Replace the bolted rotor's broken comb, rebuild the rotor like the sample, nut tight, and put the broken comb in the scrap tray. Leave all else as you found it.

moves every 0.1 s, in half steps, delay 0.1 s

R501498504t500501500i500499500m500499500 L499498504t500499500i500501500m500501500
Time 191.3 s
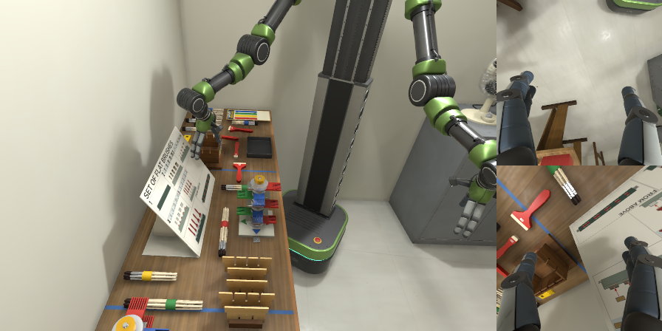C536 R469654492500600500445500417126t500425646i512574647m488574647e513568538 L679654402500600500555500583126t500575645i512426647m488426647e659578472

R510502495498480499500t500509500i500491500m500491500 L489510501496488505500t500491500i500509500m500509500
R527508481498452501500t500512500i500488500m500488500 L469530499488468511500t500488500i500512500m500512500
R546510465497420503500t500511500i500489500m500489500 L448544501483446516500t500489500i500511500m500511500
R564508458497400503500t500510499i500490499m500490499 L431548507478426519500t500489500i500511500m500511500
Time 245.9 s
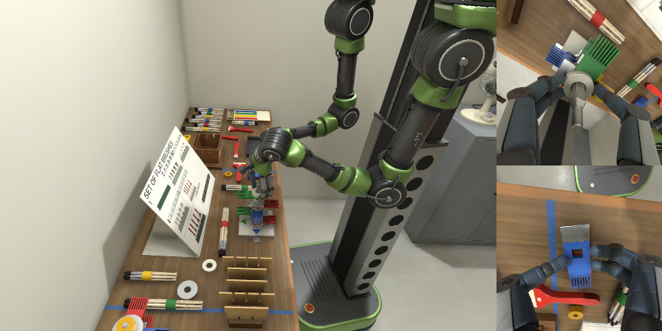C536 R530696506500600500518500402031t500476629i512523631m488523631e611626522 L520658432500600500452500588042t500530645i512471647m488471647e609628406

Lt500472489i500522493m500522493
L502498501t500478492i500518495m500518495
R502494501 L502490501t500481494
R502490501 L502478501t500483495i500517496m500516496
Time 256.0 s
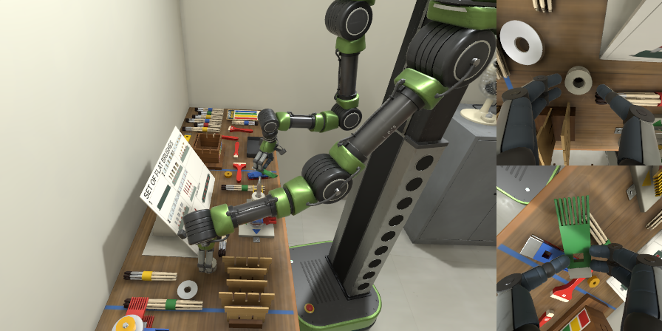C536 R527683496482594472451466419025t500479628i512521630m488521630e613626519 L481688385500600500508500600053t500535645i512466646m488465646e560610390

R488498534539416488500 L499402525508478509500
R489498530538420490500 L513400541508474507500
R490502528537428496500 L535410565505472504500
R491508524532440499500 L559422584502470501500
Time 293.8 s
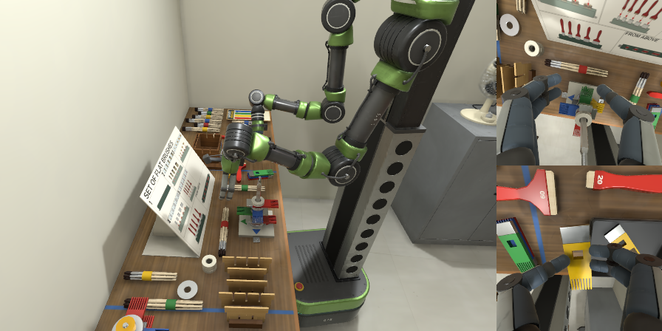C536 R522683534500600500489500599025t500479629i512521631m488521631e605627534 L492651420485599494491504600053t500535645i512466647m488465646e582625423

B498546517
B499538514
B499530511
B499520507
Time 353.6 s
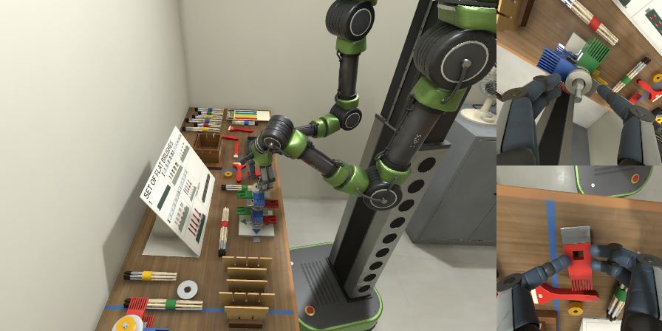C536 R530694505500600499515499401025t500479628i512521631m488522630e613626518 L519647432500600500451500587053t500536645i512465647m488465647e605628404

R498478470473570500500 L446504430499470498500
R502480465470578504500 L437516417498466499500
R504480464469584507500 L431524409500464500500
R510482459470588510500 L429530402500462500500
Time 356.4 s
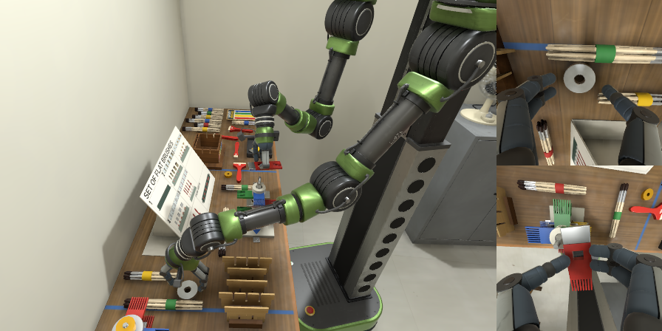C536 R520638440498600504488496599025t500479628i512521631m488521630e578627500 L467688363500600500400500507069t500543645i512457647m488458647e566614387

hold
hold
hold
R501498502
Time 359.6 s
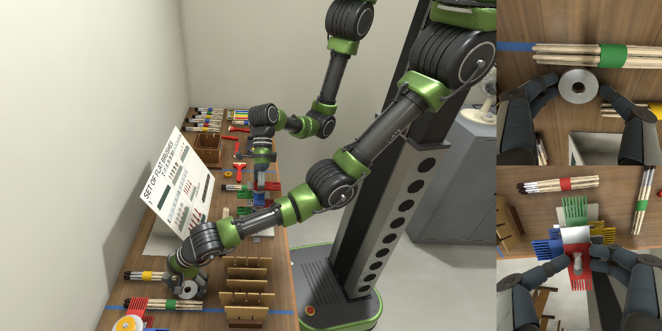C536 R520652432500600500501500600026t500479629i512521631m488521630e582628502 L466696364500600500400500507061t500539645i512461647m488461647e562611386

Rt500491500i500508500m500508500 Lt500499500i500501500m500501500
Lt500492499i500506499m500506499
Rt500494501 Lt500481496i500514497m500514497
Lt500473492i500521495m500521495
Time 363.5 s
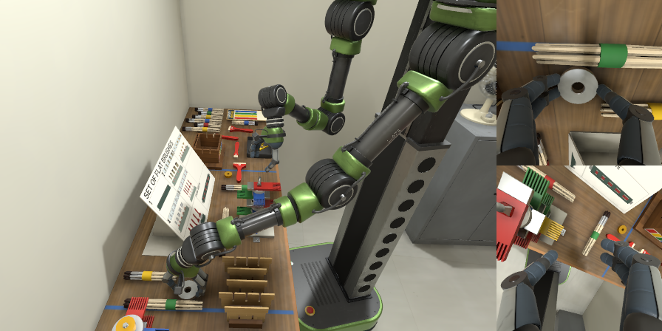C536 R522648461470595505443478579061t500460646i512538647m488538647e595628513 L466696364500600500400500507052t500534645i512465646m488465646e562611386

R474582553523434521500t500514497i500489498m500489498 L502478501
R472578552523430521500t500504499i500497499m500497499 L503466505500502500500
R470572554522424519500t500513497i500489498m500489498 L509440519501510498500
R467568555520420518500t500497501i500502501m500502501 L518414539501518496500
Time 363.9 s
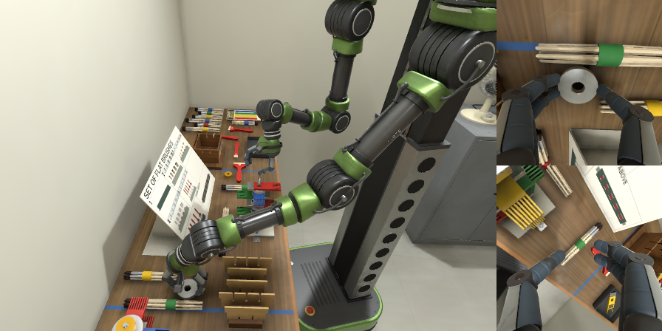C536 R517662470457590504423461550039t500472644i512528646m488528646e602628515 L466694364500600500400500508052t500534645i512465646m488465646e563612387

R464560558521414514500 L532394560501528496500
R462554558519410512500 L550388577501536498500
R460544559521406508500t500497501 L568388589501542498500
R458536558519404506500 L580390597501544498500
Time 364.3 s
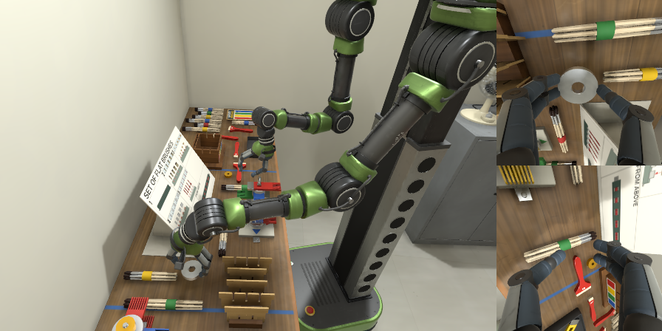C536 R510673479450586490414450503042t500470645i512529646m488529646e604628515 L471678372501600500402501521052t500534645i512465646m488465646e571617391

R456526558521404500500 L587392603502546499500
R456520556524404495500 L590394606502548501500
R455512553526408489500 L591396608502550501500
R456508552530414484500 L594400611502550499500
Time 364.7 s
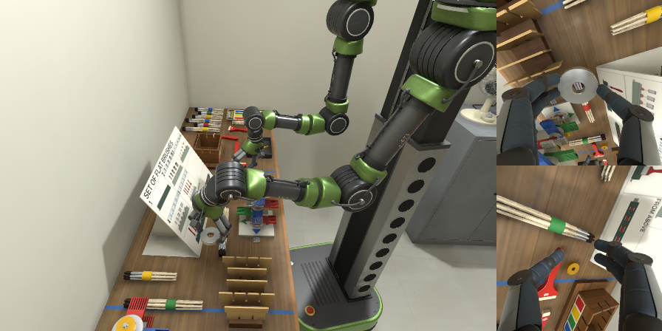C536 R503678489459587474427452451044t500469645i512530646m488530646e597628511 L484659389501600500411501546052t500534645i512465646m488465646e582623396

R457508548533420480500 L594406611502550499500
R460512543536426477500 L596414614502548499500
R463518539540432476500 L597426616502548499500
R467524534540438478500 L598442619501546498500
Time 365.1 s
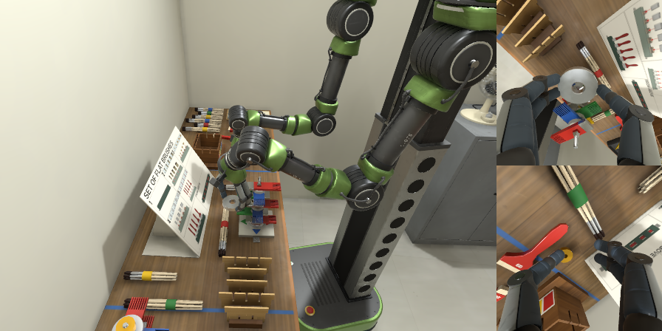C536 R496680497482595476457470415044t500469645i512530646m488530646e583628509 L500643408500600500428500570052t500534645i512465646m488465646e590625401

R472530531539446482500 L597466616500542500500
R478530525533454487500 L591490608500534500500
R487522517523470492500 L565500576502524501500
L536502542
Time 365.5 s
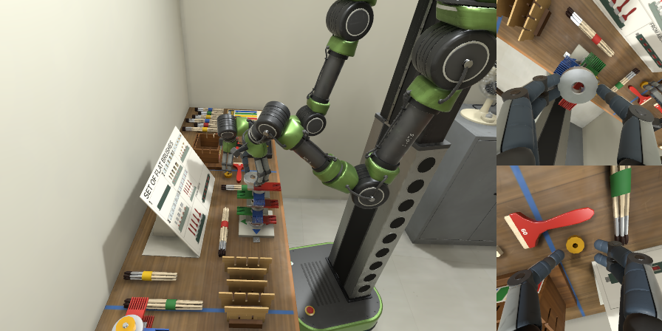C536 R490686503499600495486494401044t500469645i512530646m488530646e574627507 L516636427500600499447501585052t500534645i512465646m488465646e597627404

hold
hold
hold
hold
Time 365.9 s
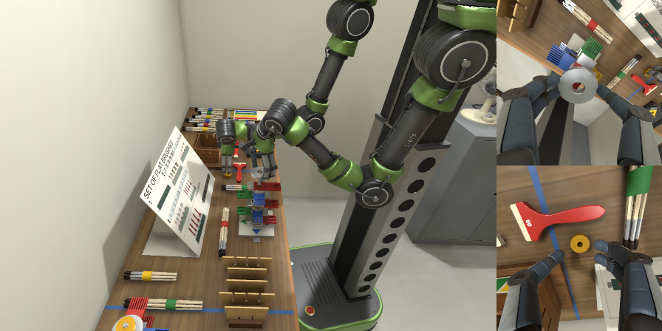C536 R490687505500600500493500400044t500469645i512530646m488530646e572626506 L520637433500600500452500588052t500534645i512465646m488465646e600627405

hold
hold
R504498499
hold
R502500499
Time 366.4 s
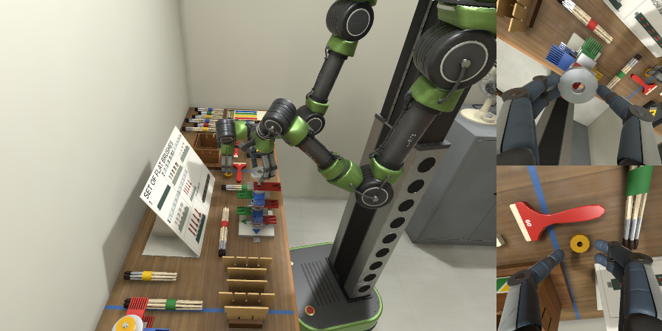C536 R490687505500600500492500400044t500469645i512530646m488530646e572626506 L520637433500600500452500588052t500534645i512465646m488465646e600627405

hold
hold
hold
R504514501 L502520501
R506530502 L502540501
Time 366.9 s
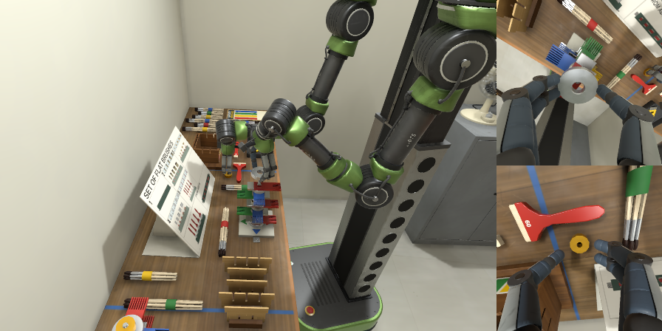C536 R490687504500600500492500400044t500469645i512530646m488530646e573626506 L520637433500600500452500588052t500534645i512465646m488465646e600627405

R506540500 L502550501
R504536499 L504544501
R502528499 L502534501
R500520500 L502524499
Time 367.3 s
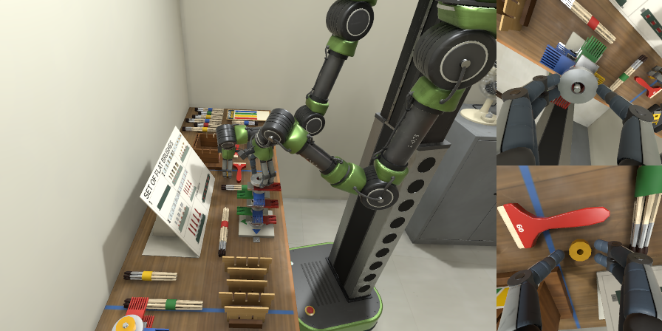C536 R490694504500600500492500400044t500469645i512530646m488530646e573626506 L520644433500600500452500588052t500534645i512465646m488465646e604628404

L502514499
hold
hold
Rt500504500i500496500m500496500 Lt500491498i500508499m500508499
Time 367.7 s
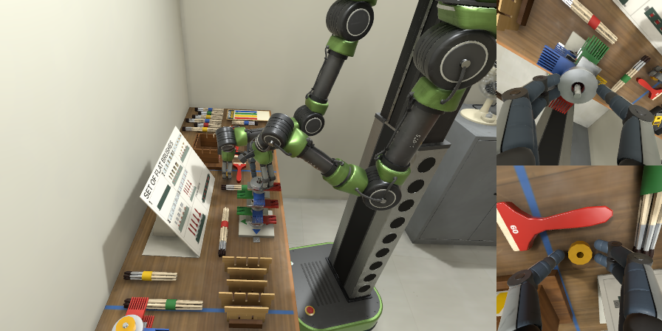C536 R490696504500600500492500400044t500469645i512530646m488530646e572626506 L520647433500600500452500588052t500534645i512465646m488465646e605628404

Rt500505500i500495500m500495500 Lt500497500i500503500m500503500
R502500501 L502500501t500501500i500499500m500499500
Rt500505500i500495500m500495500 Lt500502500i500498500m500498500
Rt500504500i500495500m500495500 Lt500503500i500497500m500497500
Rt500504499i500497499m500497499 Lt500504500i500496500m500496500
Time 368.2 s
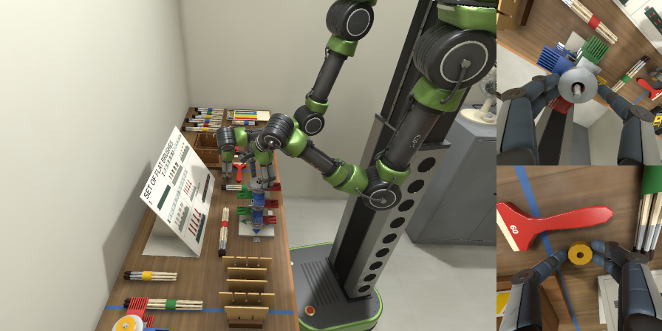C536 R490696505500600500492500400034t500474645i512525646m488525646e572626506 L520647433500600500452500588055t500536645i512463647m488464647e605628404

Rt500511497i500492498m500491498 Lt500507500i500494500m500494500
Rt500515495i500490497m500489497 Li500496500
R502498499t500513495 Lm500497500
Rt500513496i500490497m500489497 Li500499500
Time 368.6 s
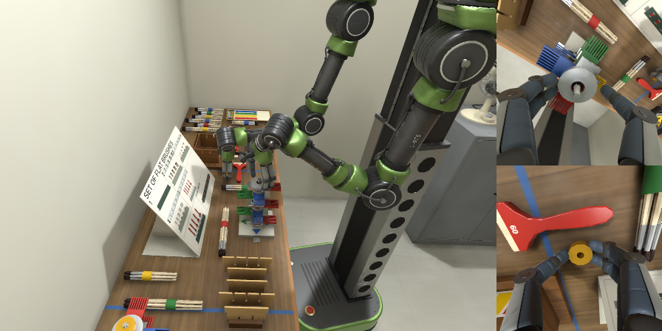C536 R490696505500600500492500400027t500478645i512522646m488523646e572626506 L520647433500600500452500588066t500542645i512458647m488459647e605628404

Rt500511497
Rt500510497i500491498m500490497
Rt500510497
Rt500509497i500492498m500491498
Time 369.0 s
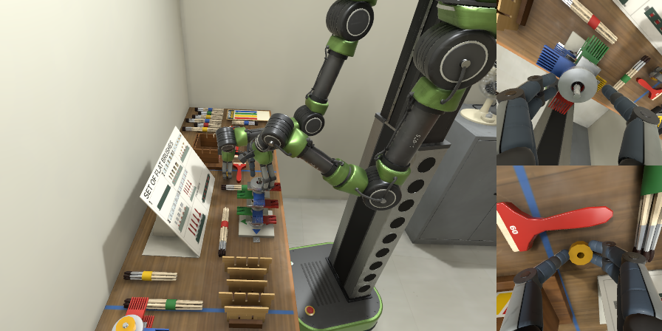C536 R490696504500600500492500400027t500478645i512522646m488523646e572626506 L520647433500600500452500588068t500543645i512458647m488458647e605628404

hold
Rt500508498i500493498m500492498
hold
hold
Rt500508498m500493498
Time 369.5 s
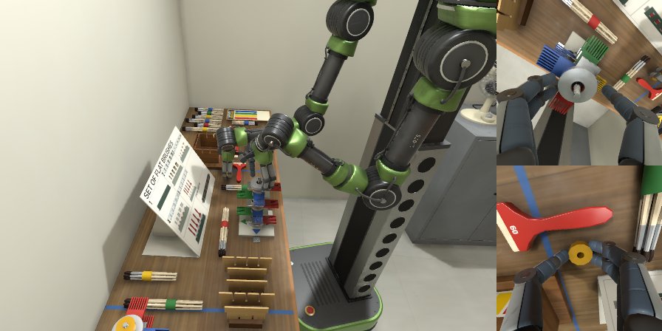C536 R490696504500600500492500400028t500478645i512522646m488523646e572626506 L520647433500600500452500588068t500543645i512458647m488458647e605628404

Ri500494499 L502500499
Rt500507498
hold
Ri500495498m500494498
hold
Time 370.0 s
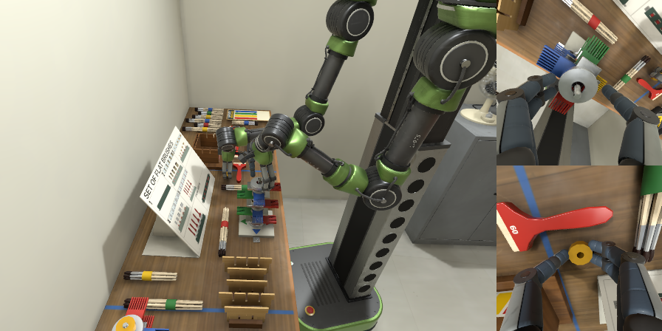C536 R490696504500600500492500400028t500477645i512522647m488522646e572626506 L520647433500600500452500588068t500543645i512458647m488458647e605628404

Rt500506498
hold
R502496501t500508498i500494499m500493498 L502494499
R502492501 L502488499
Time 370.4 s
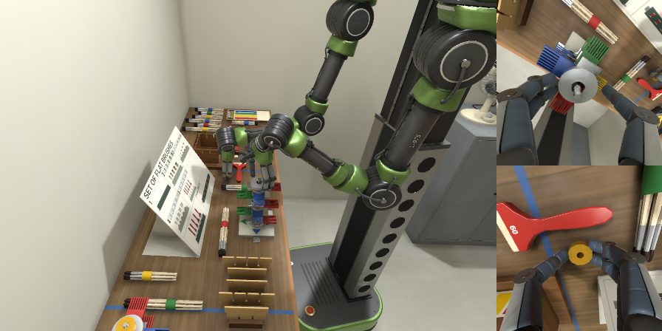C536 R490696504500600500492500400028t500477645i512522646m488522646e572626506 L520647433500600500452500588068t500543645i512458647m488458647e605628404

R502484501t500509497i500493498m500492498 L502478499
R502476501 L502468501
R505456485500488500500 L501456490499498502500
R508430459500468500500 L496446472501494502500
